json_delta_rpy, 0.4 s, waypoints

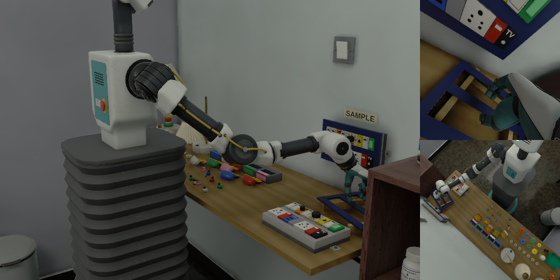R 608 -477 71, -1 0 -100, 97 -26 -1, 35, tips 15 22 125, 24 72 126, 7 72 126, -10 40 66, -21 39 59. Base. Camera -588 -1439 682, 51 81 -27, 84 -54 -1

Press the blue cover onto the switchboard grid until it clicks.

{"arm": {"position": {"x": 1.1, "y": 0.4, "z": -20.2}, "thumb": {"thumb_x": -0.1, "thumb_y": -0.4, "thumb_z": 0.2}, "ring": {"ring_x": 0.0, "ring_y": -0.1, "ring_z": -0.3}, "little": {"little_x": 0.3, "little_y": 0.0, "little_z": 0.0}}, "base": {"forward": 0.2, "left": -0.2, "turn_left": 0.0}}
